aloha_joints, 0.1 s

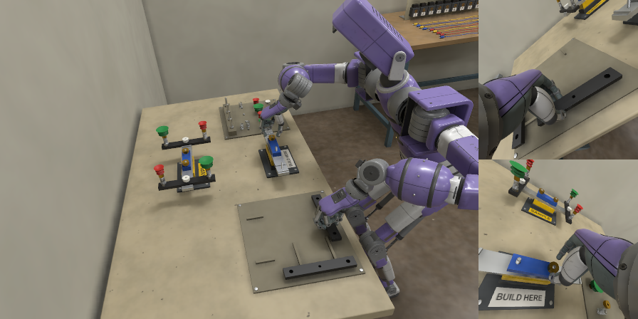R joints 113 37 -71 123 53 -111 92, 499 -104 106, 0 0 -100, 95 -32 0, 21, tips 15 22 124, 15 72 125, 6 43 74, -10 40 66. L joints 121 96 -96 139 56 -59 50, 409 313 27, 0 0 -100, -100 3 0, 24, tips 15 -29 124, 23 -67 125, 5 -67 124, -10 -41 59. Torso joints 348. Base. Camera 707 982 825, -5 -80 -60, -99 13 -9
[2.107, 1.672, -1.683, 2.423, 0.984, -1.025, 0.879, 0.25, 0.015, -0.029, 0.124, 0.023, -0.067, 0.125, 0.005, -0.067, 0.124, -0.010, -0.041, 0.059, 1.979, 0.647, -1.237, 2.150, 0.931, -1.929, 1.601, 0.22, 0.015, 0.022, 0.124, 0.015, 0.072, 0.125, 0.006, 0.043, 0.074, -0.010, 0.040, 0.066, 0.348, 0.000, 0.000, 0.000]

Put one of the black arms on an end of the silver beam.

[2.140, 1.613, -1.642, 2.399, 1.098, -1.028, 0.751, 0.09, 0.019, -0.064, 0.107, 0.021, -0.047, 0.118, 0.005, -0.049, 0.116, -0.010, -0.042, 0.057, 1.998, 0.727, -1.198, 2.190, 0.982, -1.881, 1.502, 0.22, 0.015, 0.021, 0.125, 0.016, 0.072, 0.125, 0.006, 0.044, 0.073, -0.010, 0.040, 0.066, 0.348, 0.000, 0.000, 0.000]
